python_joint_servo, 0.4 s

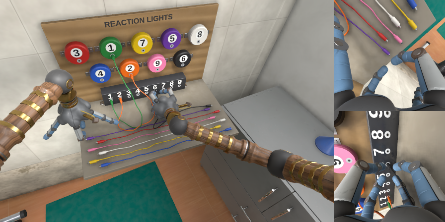R joints 33 36 -81 91 -27 -57 -67, 875 -53 51, 95 0 -33, -23 71 -67, 35, tips 0 -28 179, 27 0 179, 0 27 179, -27 0 179. L joints 50 75 -90 85 76 -89 33, 749 330 78, -1 0 -100, -100 4 1, 19, tips 0 19 162, 142 0 161, 0 -20 163, -144 0 160. Torso joints 395. Base. Camera 169 184 821, 60 -24 -77, -33 -94 4
right.servo_j([0.568, 0.625, -1.421, 1.595, -0.473, -0.988, -1.164])
right.gripper.move(0.035)
right.move_thumb(0.000, -0.028, 0.179)
right.move_index(0.027, 0.000, 0.179)
right.move_middle(0.000, 0.027, 0.179)
right.move_ring(-0.027, 0.000, 0.179)
left.servo_j([0.879, 1.317, -1.577, 1.488, 1.334, -1.545, 0.571])
left.gripper.move(0.019)
left.move_thumb(0.000, 0.019, 0.162)
left.move_index(0.142, 0.000, 0.161)
left.move_middle(0.000, -0.020, 0.163)
left.move_ring(-0.144, 0.000, 0.160)
torso.move(0.395)
base.move(0.000, 0.000, 0.000)

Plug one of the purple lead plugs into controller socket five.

right.servo_j([0.702, 0.558, -1.512, 1.837, -0.473, -1.120, -1.277])
right.gripper.move(0.056)
right.move_thumb(0.000, -0.037, 0.179)
right.move_index(0.037, 0.000, 0.179)
right.move_middle(0.000, 0.038, 0.179)
right.move_ring(-0.038, 0.000, 0.179)
left.servo_j([0.857, 1.274, -1.597, 1.445, 1.286, -1.509, 0.570])
left.move_index(0.145, 0.000, 0.158)
left.move_ring(-0.146, 0.000, 0.157)
